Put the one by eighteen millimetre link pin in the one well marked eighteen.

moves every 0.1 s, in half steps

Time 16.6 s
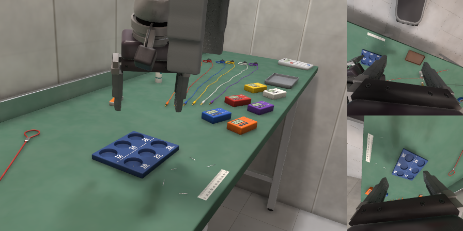C522 R498550388496596527401500486094e545442364 L513515335500600500469500405094e546409299

hold
hold
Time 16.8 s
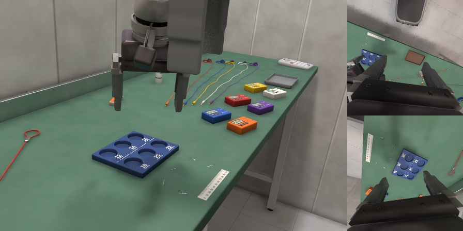C522 R498550388496596527401500486094e545442364 L513515335500600500469500405094e546409299

done
